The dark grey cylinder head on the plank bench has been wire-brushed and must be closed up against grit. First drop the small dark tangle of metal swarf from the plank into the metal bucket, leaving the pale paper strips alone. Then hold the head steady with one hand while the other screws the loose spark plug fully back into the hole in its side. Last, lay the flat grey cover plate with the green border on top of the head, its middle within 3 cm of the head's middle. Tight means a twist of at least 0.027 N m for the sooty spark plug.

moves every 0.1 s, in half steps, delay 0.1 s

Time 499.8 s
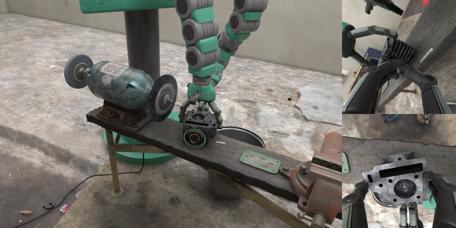C532 R524641454502600499409502541121t500430646i512566647m488570646e503517479 L527648476475526407493596528000t500510645i512502643m488492646e569575526

L500506500470534386500
L502506499470534386500
L504506500469532384500
L504504500472532385500
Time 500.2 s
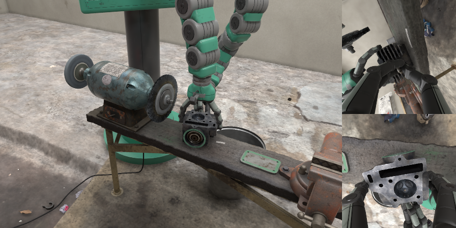C532 R524641454502600499408502540121t500430646i512566647m488570646e503517480 L527649476474525407569573500000t500510646i512502643m488492646e571576528

L504504500472532385500
L506502499470532386500
L506502499469530384500
L505500497469530384500
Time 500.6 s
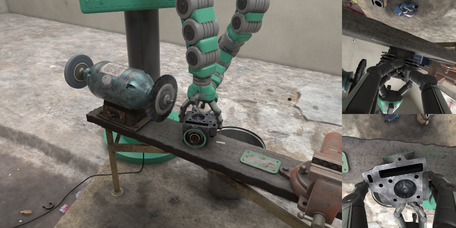C532 R524641454502600499408502540121t500430646i512566647m488570646e503517480 L528649476474525407596498473000t500509645i512502643m488492646e572576528

L504498498470532386500
L504498500476526410500
L503500501489514452500
hold
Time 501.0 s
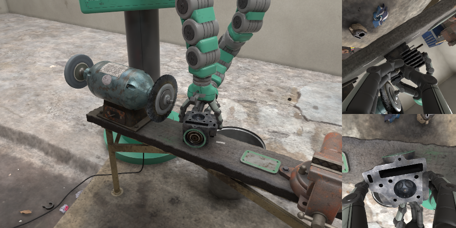C532 R524641454502600499408502540121t500430646i512566647m488570646e503517480 L529649476474525407565433464000t500508645i512502643m488493646e573575528

L501502502499500498500
hold
hold
hold
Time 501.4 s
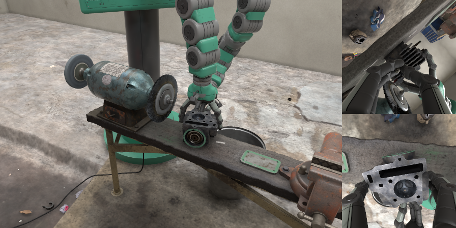C532 R524641454502600499409502540121t500430646i512566647m488570646e503517480 L529649476474525407563431464000t500508645i512502643m488493646e573575528

Lt500491496i500502499m500508497
Lt500501500i500501500m500501500
Li500499500m500499500
Lt500501500i500498500m500498500
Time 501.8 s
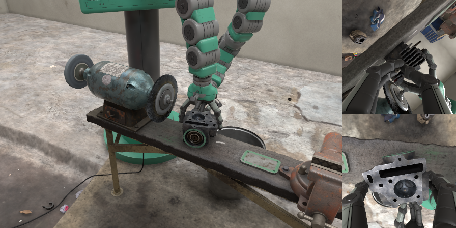C532 R524641454502600499409502540121t500430646i512566647m488570646e503517480 L529649476474525407563431464000t500511645i512502643m488492647e573575528

L502500499t500501499i500497500m500498499
Lt500502499i500496500m500497499
Lt500509499i500487502m500491499
Lt500510500i500485503m500491500
Lt500506501i500486503
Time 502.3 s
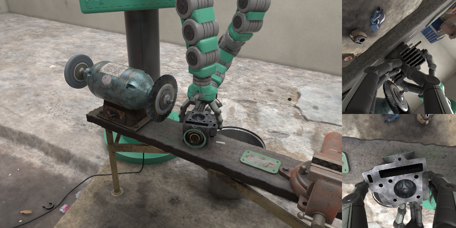C532 R524641454502600499409502540121t500430646i512566647m488569646e503517479 L529649476474525407563431464005t500514645i512497643m488488646e573575528

Lm500497501
L500500500507492525500i500495501
L498502501519482566500
L495502503528472599500m500501500
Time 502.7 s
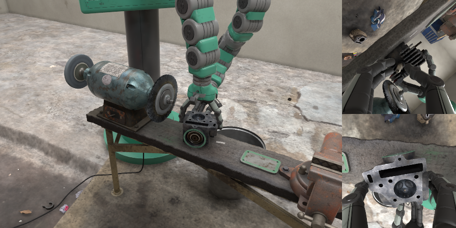C532 R524641454502600499409502541121t500430646i512566647m488569646e503517479 L529649476474526407572441464021t500520646i512483646m488481647e573575528

L495502503531468611500
L492502502532468613500
L494500501531468616500
L494498501530468614500
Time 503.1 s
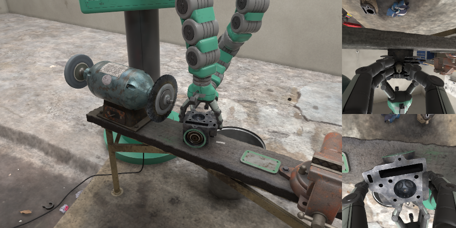C532 R524641454502600499409502541121t500430646i512566647m488569646e503517479 L528650476474526407596517478021t500520646i512482646m488482647e571576527

L496496500532470613500
L496494500532470613500
L497494499532468613500
L497496499532468613500
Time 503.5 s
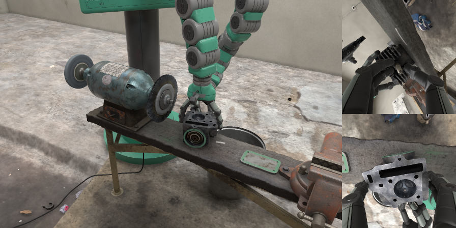C532 R524641454502600499409502541121t500430646i512566647m488569646e503517479 L527649476474526407555583508021t500520646i512482646m488482647e570574526

L497494499530468614500
L500494500531468616500
L500494500533468615500
L502496499532468613500
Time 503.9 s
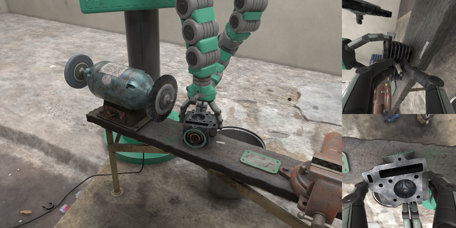C532 R524641454502600499409502541121t500430646i512566647m488569646e503517479 L527648476474526407474591533021t500520646i512482646m488482647e570573525

L503496497532468613500
L505498497530468614500
L505498497530468614500
L504498498532468613500
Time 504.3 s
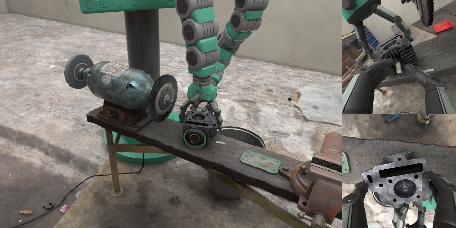C532 R524641454502600499409502541121t500430646i512566647m488569646e503517479 L527647476474526407413535534021t500520646i512482646m488482647e571573525

L505500497532468613500
L506502499532468613500
L506502499530468614500
L504502500530468614500
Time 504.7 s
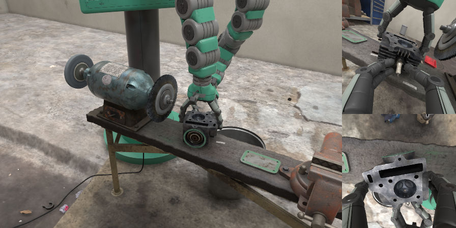C532 R524641454502600499409502541121t500430646i512566647m488569646e503517479 L528647475474526407412454512021t500520646i512482646m488482647e572573526

L504504500533468615500
L503506501533468615500
L501506502533468615500
L501506502526476589500
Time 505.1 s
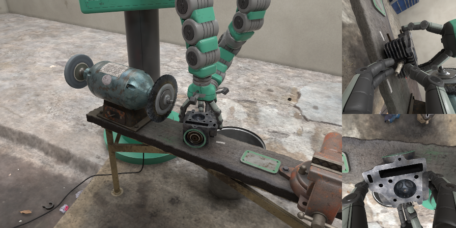C532 R524641454502600499409502541121t500430646i512566647m488569646e503516479 L529648475474526407474405481021t500520646i512482646m488482647e573574526

L501502502513488547500
hold
L500500500
hold
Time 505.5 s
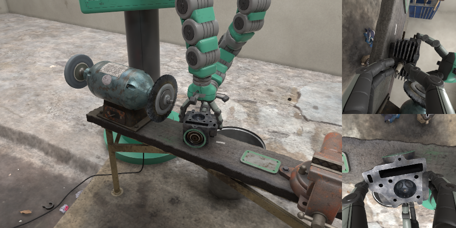C532 R524641454502600499409502541121t500430646i512566647m488569646e503517479 L529648476474526407505404472021t500520646i512482646m488482647e573575526

Lt500495500i500504501m500506500
hold
Lt500495500i500505500m500506500
Lt500495500i500506500m500506500
Lt500495500i500506500m500506500
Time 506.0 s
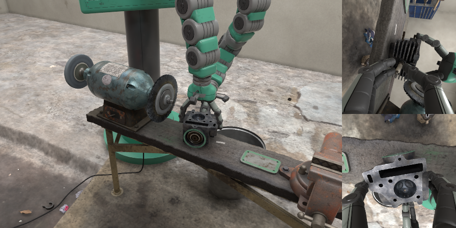C532 R524641454502600499409502541121t500430646i512566647m488569646e503517479 L529648476474526407505404472011t500515646i512486647m488487647e573575526

Lt500495500i500506500m500506500
Lt500495500i500506499m500502499
Lt500497499i500503499m500504498
Lt500492496i500505497m500509496
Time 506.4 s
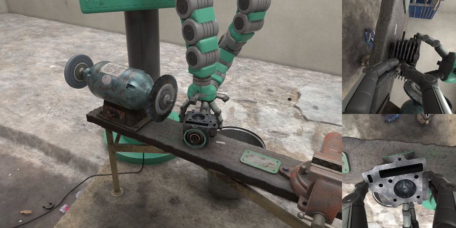C532 R524641454502600499409502541121t500430646i512566647m488569646e503517479 L529648476474526407505404472002t500511646i512493647m488490648e573575526

Lt500487493i500508495m500513494
L500498500494506477500t500491495i500505497m500511495
L500496500483518433500t500493497i500502500m500509497
L497496499472526401500
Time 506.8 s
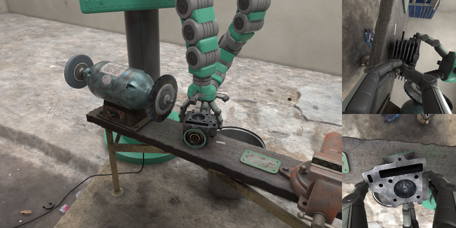C532 R524641454502600499409502541121t500430646i512566647m488569646e503517480 L529648475474526407499404474000t500509645i512498643m488491647e573574526

L497496499468530387500t500493497i500501500m500510496
L496496500468532387500t500491496i500503499m500512495
L496496500468532387500t500489494i500504498m500513494
L494496501467532385500t500487493i500505497m500515493
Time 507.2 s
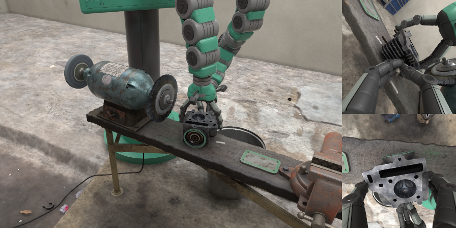C532 R524641454502600499409502541121t500430646i512566647m488569646e503516480 L529647475474526407424435503000t500508645i512499644m488491647e572573525

L494496501469532384500t500486493i500506497m500516493
L494498501470532386500t500485492i500507496m500518491
L494500501468532387500i500506497
L496502502468532387500
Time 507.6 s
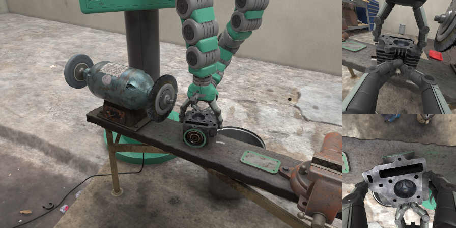C532 R524641454502600499409502541121t500430646i512566647m488570646e503516480 L527647476474526407405513530000t500508644i512500643m488492647e570573525

L496502502468532387500m500517492
L496502502469532384500
L496504502469532384500
L496504502469534384500
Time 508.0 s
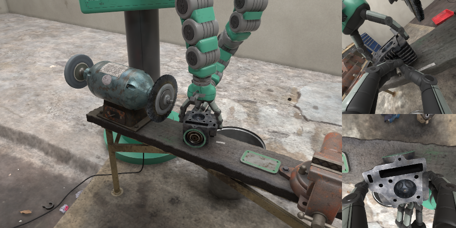C532 R524641454502600499409502541121t500430646i512566647m488570646e503516479 L527647476475526407454582535000t500509645i512501643m488492646e569574525

L499506503470534386500
L499506503470532386500
L501506502470532386500t500482491m500516494
L502506499470532386500t500483492i500503499m500514494
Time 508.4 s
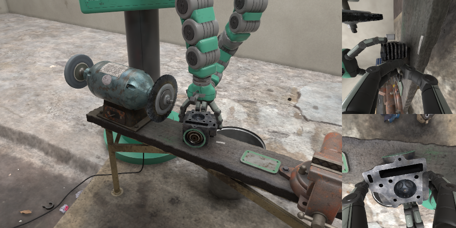C532 R524641454502600499409502541121t500430646i512566647m488570646e503517480 L527649476475525407535593516000t500510645i512502642m488492646e569575527

L504504498470534386500t500481490i500504498m500516493
L504504500470532386500
L506502499469532384500
L506502499469532384500
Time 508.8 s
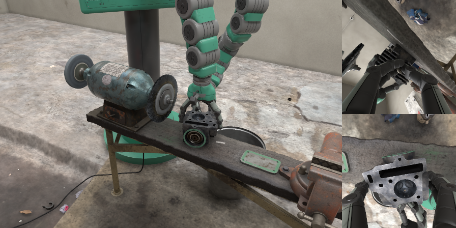C532 R524641454502600499408502540121t500430646i512566647m488570646e503516480 L527649476474525407591539485000t500510645i512502642m488492646e571576528

L505500497470532386500
L505498497470530386500
L504498498470530386500
L504498498476524410500
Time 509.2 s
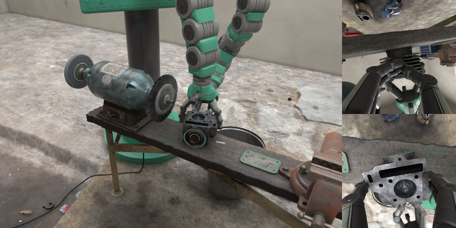C532 R524641454502600499408502540121t500430646i512566647m488570646e503516480 L529649476474525407584458465000t500509645i512502642m488492646e572575528

L502500499487514453500
hold
L501502502501500497500
hold
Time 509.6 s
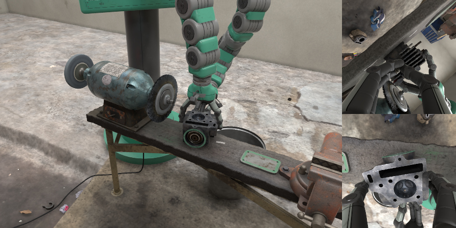C532 R524641454502600499409502540121t500430646i512566647m488569646e503517480 L529649475474525407563432464000t500508645i512502643m488492647e573575528

hold
hold
Lt500491496i500502499m500509497
Lt500499500i500501500m500501500
Lt500501500i500499500m500499500
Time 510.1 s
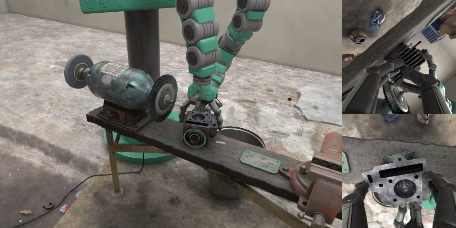C532 R524641454502600499409502540121t500430646i512566647m488569646e503517480 L529649475474526407563431463000t500509645i512502643m488492647e572575528

Lt500501500i500498500m500499500
Lt500501499i500497500m500498499
Lt500502499i500497500m500497499
Lt500509499i500487502m500491499
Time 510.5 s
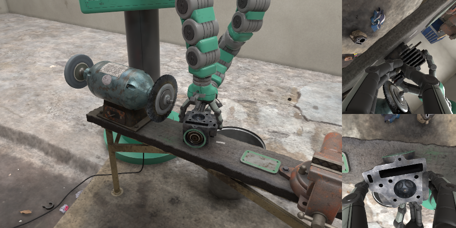C532 R524641454502600499409502541121t500430646i512566647m488569646e503517479 L529649476474526407563432463000t500512645i512499643m488489647e572575528

Lt500510500i500485503
Lt500506501i500486503m500494500
hold
L498500501506494523500i500495501
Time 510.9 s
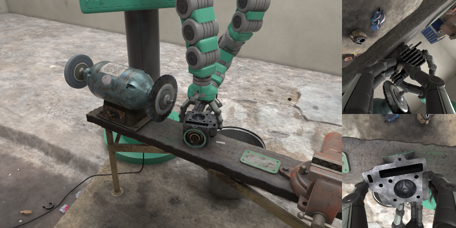C532 R524641454502600499409502541121t500430646i512566647m488569646e503516479 L529649476474526407563432463020t500520645i512484646m488481646e572575528

L496502502517482565500
L495502503526474596500
L495502503529470606500
L496500500530470607500
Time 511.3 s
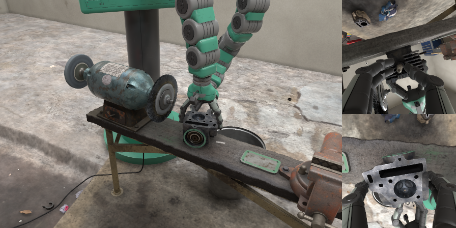C532 R524641454502600499409502541121t500430646i512566647m488569646e503516479 L528650476474526407594483469021t500520646i512482646m488481646e572576528

L494500501530470607500
L496498500530470609500
L496496500530470609500
L496496500530470607500
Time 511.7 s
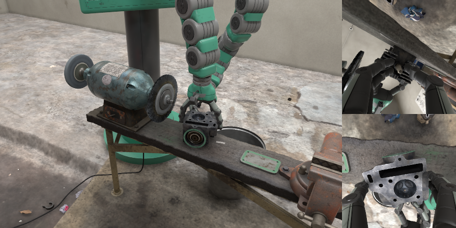C532 R524641454502600499409502541121t500430646i512566647m488569646e503516479 L527649476474526407581559494021t500520646i512482646m488481646e571576527

L496496502531470607500
L498494501530470609500
L499494498530470609500
L499494498530470607500
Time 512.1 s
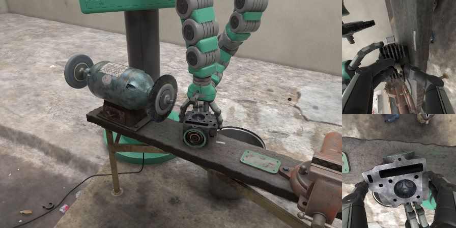C532 R524641454502600499409502541121t500430646i512566647m488569646e503516479 L527648476474526407516596522021t500520646i512482646m488481646e570574526

L499494498530470607500
L500496500530470609500
L502496499530470609500
L504496498530470607500
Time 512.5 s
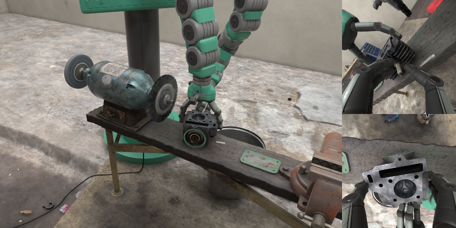C532 R524641454502600499409502541121t500430646i512566647m488569646e503516479 L527647476474526407441572537021t500520646i512482646m488481646e570573525

L505496497530470607500
L505498497530470609500
L504500498530470609500
L504500498524476586500
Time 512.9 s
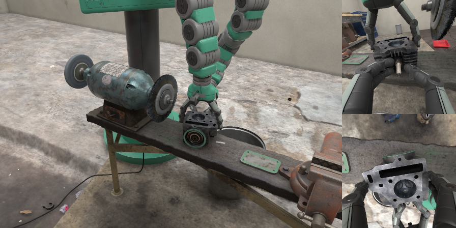C532 R524641454502600499409502541121t500430646i512566647m488569646e503516479 L528647475474526407404501528021t500520646i512482646m488481646e571573525

L502500499513488542500
L500500500504496514500
hold
hold
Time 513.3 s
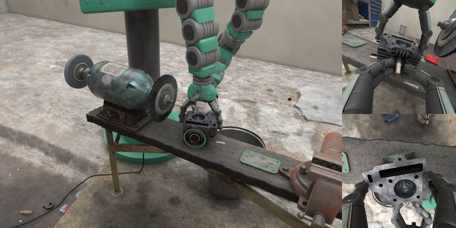C532 R524641454502600499409502541121t500430646i512566647m488569646e503516479 L528647475474526407404481521021t500520646i512482646m488481646e571573525

hold
Lt500495500i500504500m500504500
hold
Lt500495500i500504500m500504500
Lt500495500i500504500m500505500
Lt500495500i500504500
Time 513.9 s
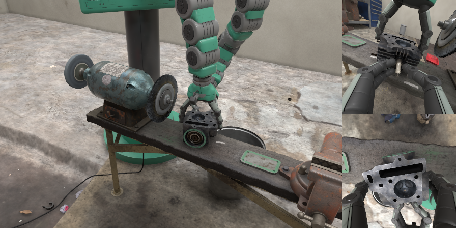C532 R524641454502600499409502541121t500430646i512566647m488569646e503516479 L528647475474526407404481522012t500515646i512486646m488485646e571573525

Lt500495500i500504500m500505500
Lt500495500i500504500m500505500
Lt500495500i500504500m500505500
Lt500500499i500504501m500499500
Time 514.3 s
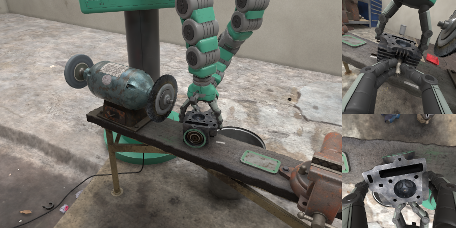C532 R524641454502600499409502541121t500430646i512566647m488569646e503516479 L528647475474526407404481522003t500509646i512490646m488489647e571573525

Lt500500499i500504500m500499499
Lt500497499i500500499m500503499
Lt500490496i500504497m500509497
Lt500484493i500509496m500514495
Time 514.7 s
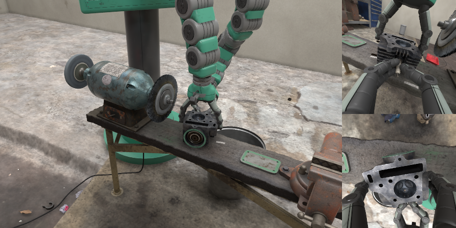C532 R524641454502600499409502541121t500430646i512566647m488569646e503516479 L528647475474526407404481522001t500509646i512494646m488489647e571573525

Lt500480490i500512495m500517493
L500500500494506477500t500482490m500517492
L498500501482518436500t500483491m500518492
L496500502474526404500
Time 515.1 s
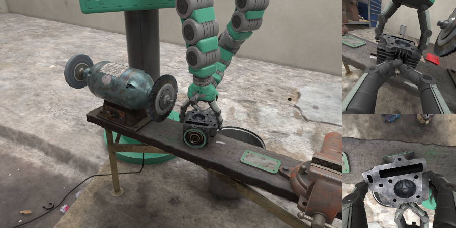C532 R524641454502600499409502541121t500430646i512566647m488569647e503516480 L528647475474526407403493525000t500505645i512499644m488489647e571573525

L496502502470530393500
L496502502470530391500
L496502502470530391500
L496502502470530393500
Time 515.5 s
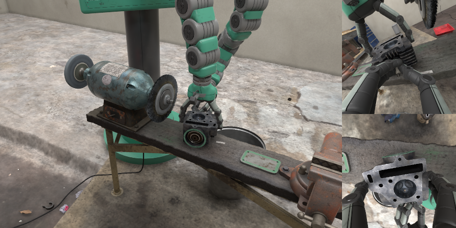C532 R524641454502600499409502541121t500430646i512566647m488569646e503516480 L527647476474526407433565536000t500506645i512499644m488490647e569573525

L498504501470530393500
L498506501470532393500
L498506501470532391500
L500504500470532391500
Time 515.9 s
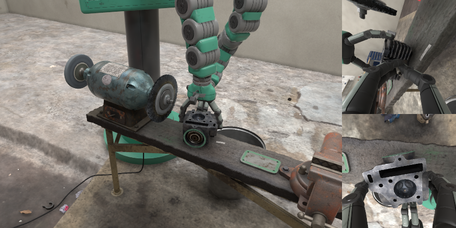C532 R524641454502600499409502541121t500430646i512566647m488569646e503516479 L526648476474526407505597525000t500507646i512500643m488490646e570575526

L502504499471530390500
L504504498472530392500t500481489m500516494
L504504498472530392500
L504502498470532391500
